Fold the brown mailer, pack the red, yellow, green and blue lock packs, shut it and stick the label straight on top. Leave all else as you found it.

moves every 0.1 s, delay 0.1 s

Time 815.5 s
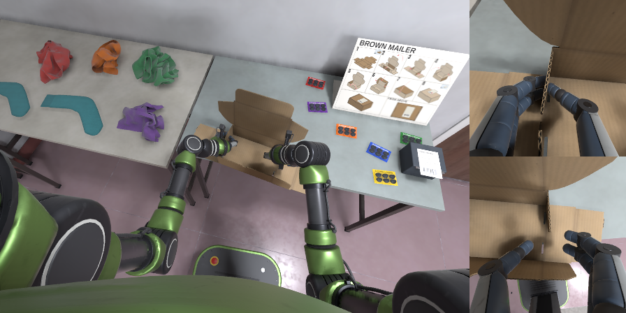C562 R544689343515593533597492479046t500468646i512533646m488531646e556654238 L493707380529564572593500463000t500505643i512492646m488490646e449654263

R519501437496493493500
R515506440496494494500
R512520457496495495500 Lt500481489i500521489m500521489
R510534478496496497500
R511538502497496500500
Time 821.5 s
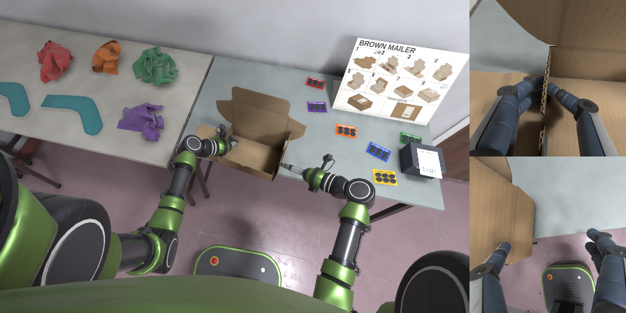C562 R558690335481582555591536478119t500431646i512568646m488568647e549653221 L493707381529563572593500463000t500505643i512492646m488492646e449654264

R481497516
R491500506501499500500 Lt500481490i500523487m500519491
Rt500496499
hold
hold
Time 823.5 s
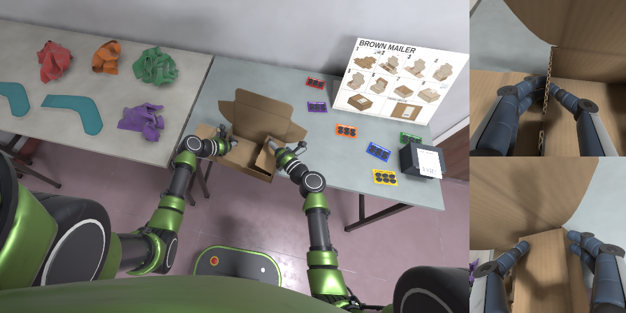C562 R543693362495560580579551467064t500460645i512540646m488543647e556654227 L493707381529563572593500463000t500506644i512492646m488491646e449654264

Rt500494500
hold
R500500499500500499500t500502500i500497500
R499503498497500492500t500512500i500488500
R498507498493501484500
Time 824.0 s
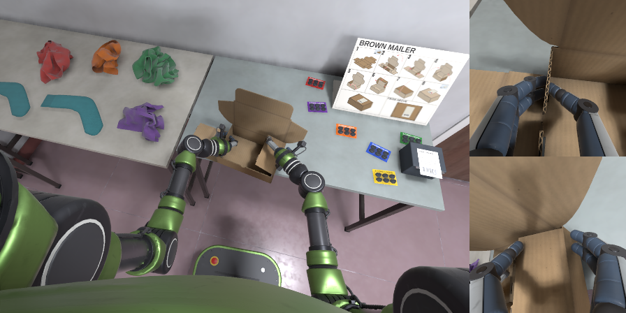C562 R542693362495560580579551467073t500453645i512542647m488545647e556654227 L493707381529563572593500463000t500506644i512492646m488491646e449654264

R498509498491501479500t500512500i500488500
R500508498491501478500t500512500i500488500
R501507497491501480500t500512500i500501500
R503506497492501482500t500512500
R503505498493500485500t500502499i500496499m500496500
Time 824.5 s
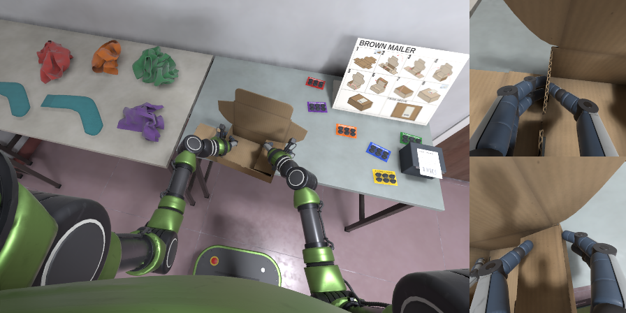C562 R542696361515568572589522461051t500469646i512531647m488545647e557654228 L493707381529563572593500463000t500506644i512492646m488491646e449654264

R504504498495500487500t500507497i500488498m500490499
R504503498495500490500t500503498i500491499m500493500
R504504498495500491500t500504499
R503504498495500493500t500505500i500496500m500497500
R503506499496500494500i500497500m500498500
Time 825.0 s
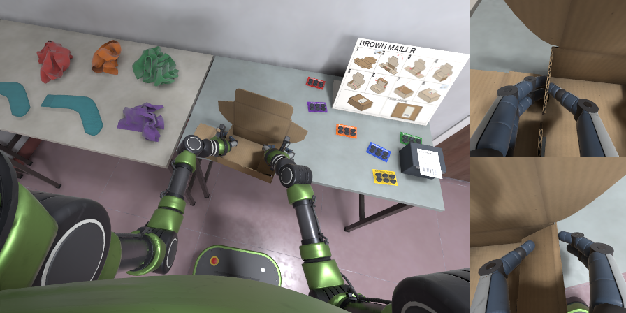C562 R544698361527570567592503460042t500471645i512524646m488537646e557654231 L493707381529563572593500463000t500506644i512492646m488491646e449654264

R502507499496500496500i500497500m500498500
R502508499496500499500
R501510500496500501500m500499500
R501512500497500502500
R501513500497500503500t500504500i500497500m500497500
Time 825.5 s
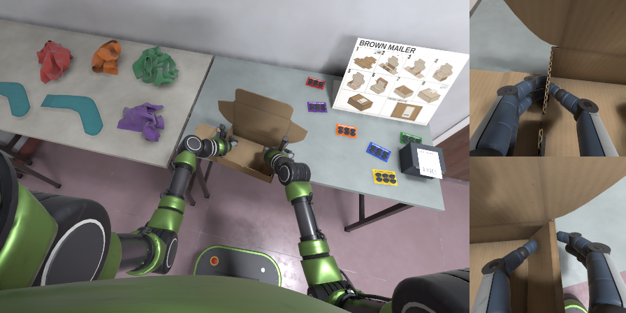C562 R545701361529573563592498460035t500475645i512521646m488535646e557654233 L493707381529563572593500463000t500506644i512492646m488491646e449654264

R501512499497500503500
R501509499t500505499i500495499m500496500
Rt500506499i500494499m500495500
R500502500499500501500t500506498i500493498m500495499
Rt500507498i500493498m500495499
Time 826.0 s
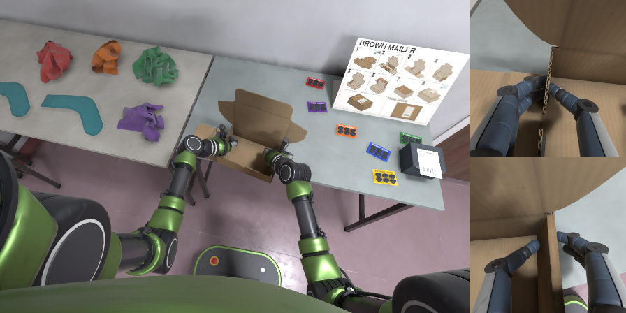C562 R545705360527575560592499460027t500480644i512518646m488530646e557654234 L493707381529563572593500463000t500506644i512492646m488491646e449654263

Rt500507498i500492498m500495499
Ri500491498
R500500499501500500500t500507498i500490497m500496499
R502499497502500499500t500508498i500488497m500496499
R504499495503500499500t500509497m500496499 Li500523486m500519491
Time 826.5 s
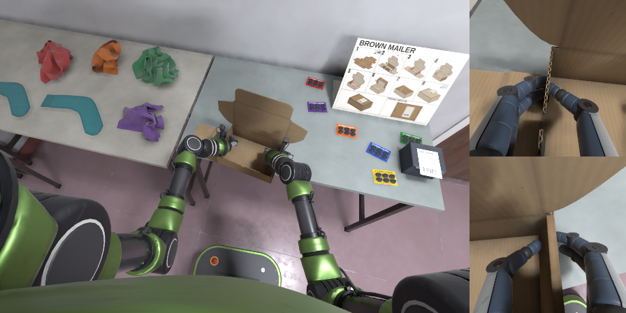C562 R545705360527575560592500460021t500482644i512517646m488524645e557654235 L493707381529563572593500463000t500506644i512492646m488491646e449654263

R503498495503500499500t500511497i500488497m500496500
Rt500512496i500487496m500496500
R501497499t500514495m500496499
R501496500t500515495i500485495m500496499
R501496500t500516494m500496499
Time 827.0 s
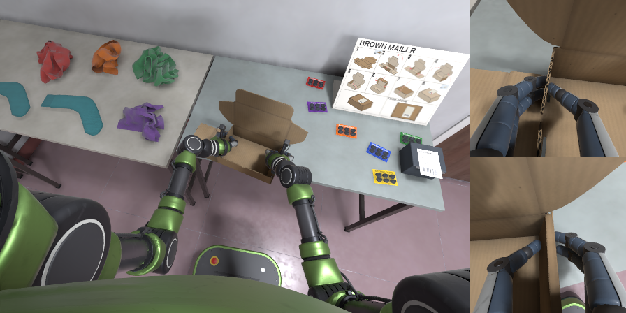C562 R546705359528573562591500459017t500483644i512516646m488518644e557654232 L494707380529563572593500462000t500506644i512493645m488491646e449654263

Rt500516494i500483494
R501497499t500517493i500482493m500496499
Rt500518493i500481493m500495499
Ri500481492
Rt500518492i500480492m500494498
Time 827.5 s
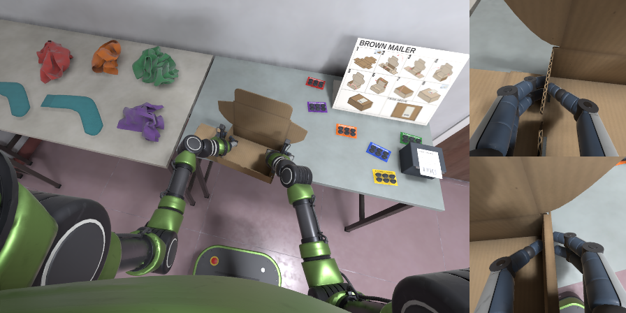C562 R546704359528573562591500459010t500487644i512514646m488515643e557654232 L493707380529563572593500462000t500506644i512493645m488491646e449654263

Rt500517492i500479491m500494498
Rt500515493i500478491m500494498
Rm500493498
Rt500516493i500477490
R498499500t500518491i500476489m500492497
hold
Rt500519490i500474487m500490496
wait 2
R499504501500499499500t500517492i500478490m500492497
R500508501500499498500t500512495i500481492m500495498
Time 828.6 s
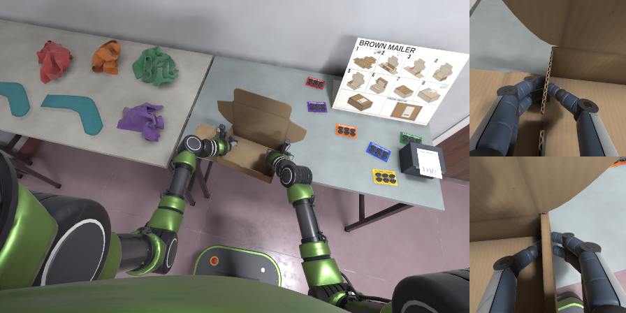C562 R546704359528573562591500459003t500491643i512511646m488513643e557654232 L493707380529563572593500463000t500506644i512492645m488491646e449654263

R500511501501499497500t500509497i500484494m500498499
R500511501501500496500t500506498i500485494m500499500
R500512500502500496500t500505499i500486495m500501500
R500514500502500497500t500503499i500487495
R500515500502499498500m500501501
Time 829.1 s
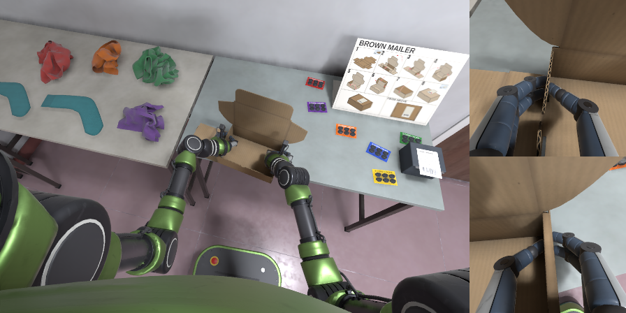C562 R546706360531570564591497459005t500491644i512512647m488514644e557654233 L493707381529563572593500463000t500506644i512492645m488491646e449654264

R500513499503499498500t500502499i500488496m500503501
R500514499503499497500t500505498i500490497
R500516499504499497500t500504498
hold
R500515498
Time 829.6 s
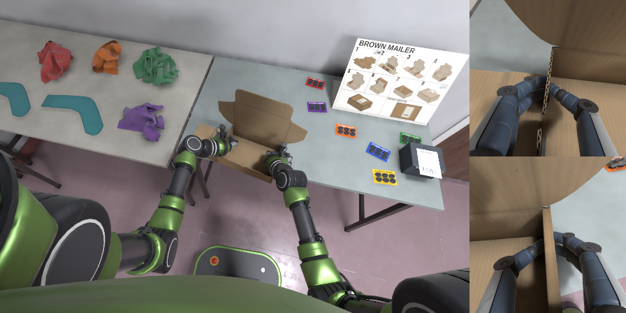C562 R547708361532568566591496459006t500491643i512513647m488516645e557654233 L494707381529563572593500463000t500506644i512492645m488491646e449654265

Ri500490497
Rt500503499m500501500
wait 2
R500511499503499498500t500509496i500485495m500496499 L500503500501501500500t500490495i500512494m500510496
R499508499502500498500t500518491i500478491m500488496 L499502501501502500500t500499500i500501500m500501500
R499504499502500499500t500521488i500476489m500486495 L498501502t500502500i500499500m500499500
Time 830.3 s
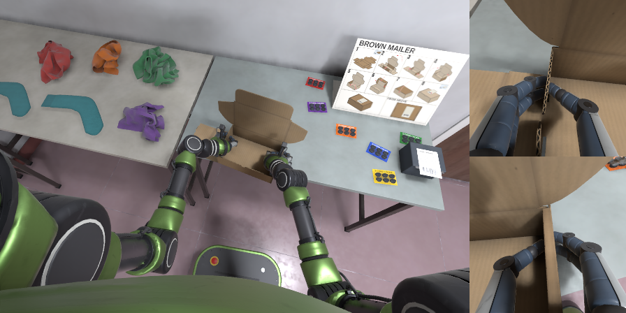C562 R547708361532569565591496459006t500491643i512513647m488517644e557654233 L494707381529563572593500463000t500506644i512492646m488491646e449654265

R499501499501500499500t500521488i500475489 L497500501500502499500t500503500i500498500m500497500
R499501499m500489496 L493497494499501500500t500504500i500497500m500497500
R499501499 L489493484497501501500i500496500m500496500
L486489474495501502500t500504500i500497500m500498500
L485485469493500503500t500504501i500498500
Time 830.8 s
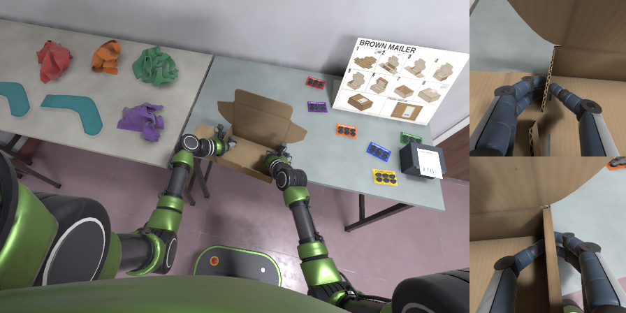C562 R546707360532569565591496459003t500492643i512512647m488513644e557654232 L491706378530565570592500460006t500510644i512489646m488487646e448654262

R500501498501500500500 L485478468491500504500t500504501i500498500m500499500
L487470470490500504500t500503501
L488461474490500505500
R502501499 L489458478491500504500
R512501497500498500500t500516492i500480491m500492497 L492468486493500503500
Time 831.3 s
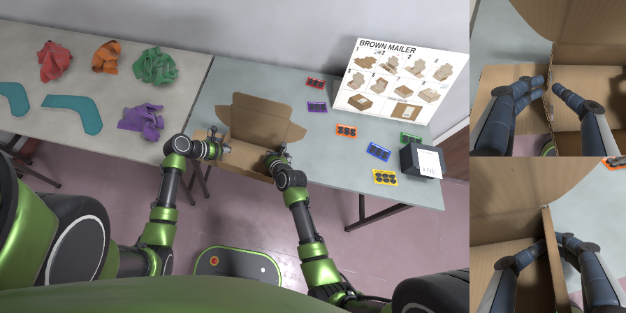C562 R546707360532568565591496459003t500492643i512512647m488513644e557654232 L485696366527575561592500460013t500515645i512486646m488485647e447654253

R524501495500496500500t500515493i500481492m500493497 L496483492
R533501493500494500500t500517491i500479490m500491496
R537501493500493500500t500519489i500477489m500489495 L498499497499499499500
R538501492500493500500t500521488i500476488m500488494 L486506486493494494500
R537501492500493500500 L472514472486488489500
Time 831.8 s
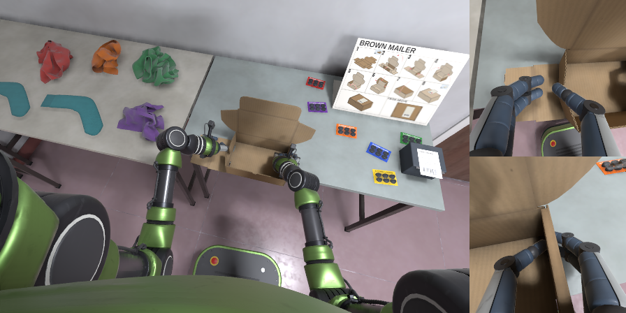C562 R555708358528568567593496465003t500492643i512512647m488514644e557654229 L483688362525579556592499460013t500515645i512486646m488485646e447654252

R537501492500494500500t500520489 L461519462481484485500
R536501492500494500500 L460520461480484484500
R532503494501495499500 L471514472486488488500
R525505495502496499500t500518491i500478490m500489496
R516505497t500520489i500476489m500487495 Lt500501500
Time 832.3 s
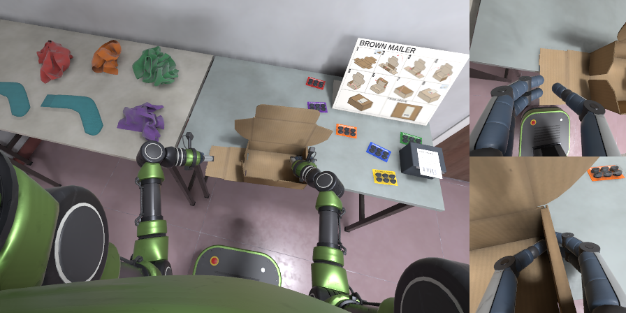C562 R570708356522568570596496474003t500492643i512512647m488514644e555654230 L470695349531585542595474481013t500515645i512486646m488485646e449654244

L500501499499500500500
hold
R502505499499500500500m500488495
hold
hold
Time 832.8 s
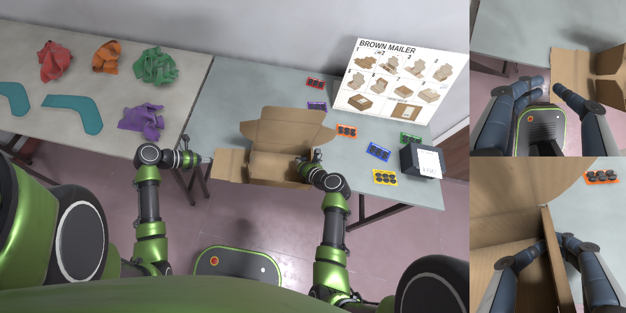C562 R574708355521566572597496476003t500492643i512511647m488514644e555654230 L469696348532585541595472484014t500516645i512486646m488485646e450654243

hold
L501499500
L501499499
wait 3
L495517487498499497500t500505500i500495500m500495500
L488534475495499493500t500513500i500486500m500486500
L484548465493498490500t500520500i500479501m500479500
L483551464493498490500t500525500i500474501m500474500
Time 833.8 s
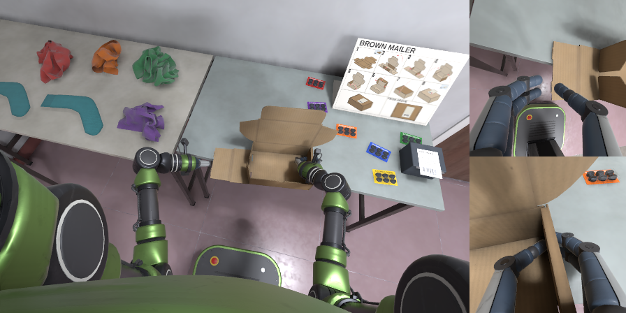C562 R574708355521567572597496476003t500492643i512511647m488514644e555654230 L467700344535585539594469485024t500521645i512481646m488481646e451653241

L487555471494498492500t500527500i500473500m500473500
L491556483496499495500t500527500i500472500m500472500
L496551498t500525500i500477500m500475500
L500542511i500483499m500483499
L504527521
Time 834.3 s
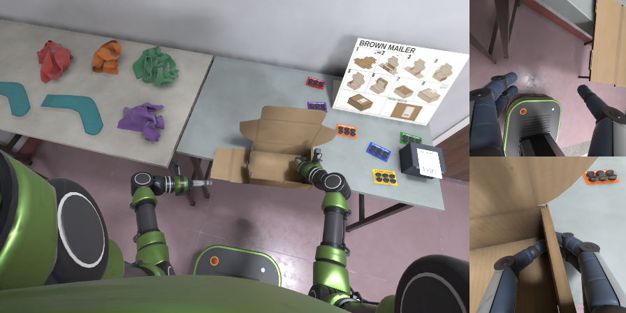C562 R574708356521566572597496476003t500492643i512511647m488514644e555654230 L462723334544583534590457490103t500561646i512441648m488440647e453653243

L505510526
L505487520500498501500
L503468511500497500500
L504457502500496500500
L507453498501496500500
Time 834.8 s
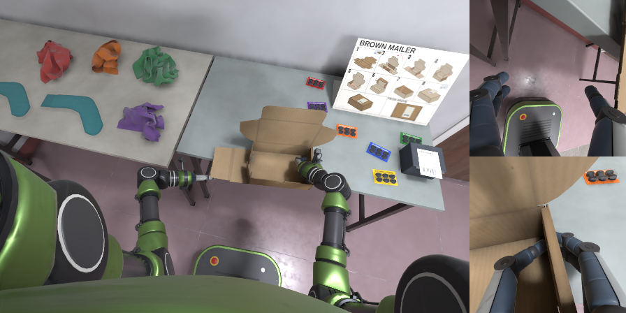C562 R574708355521567572597496476003t500492643i512511647m488514644e555654230 L463726342543584534590457491120t500569646i512432646m488432646e450654249

L512453497
L516454497502499501500t500500499
L522457498502502501500
L527460500503505501500
L533465500503506501500
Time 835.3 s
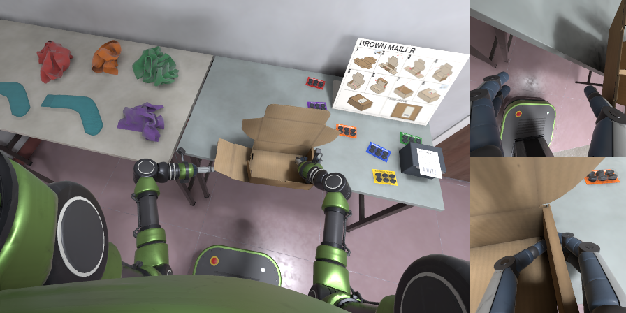C562 R574708356520567572597496476003t500492643i512512647m488513644e555654230 L468706342541584537591459493119t500568646i512432646m488432646e451653240

L537470501504507501500
L541475502505507502500t500502500
Rt500519490i500475488 L545479503505507502500
L547483505506506501500t500506498
L548487506506506500500t500507498
